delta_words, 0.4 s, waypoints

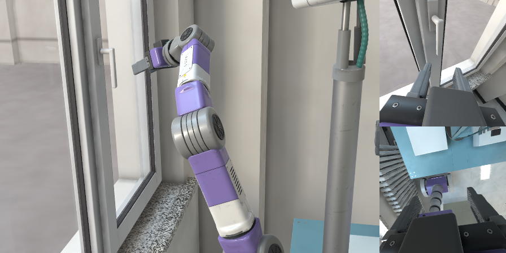R 566 627 1455, 0 100 0, 97 0 -22, 94. L -137 386 1522, -65 43 62, 72 10 68, 45. Camera 1153, -1 35 94, 100 3 0

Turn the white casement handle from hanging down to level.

R right 0 L left 77 down 9 away 58 tipaway 11 ccw 9 tipleft 3
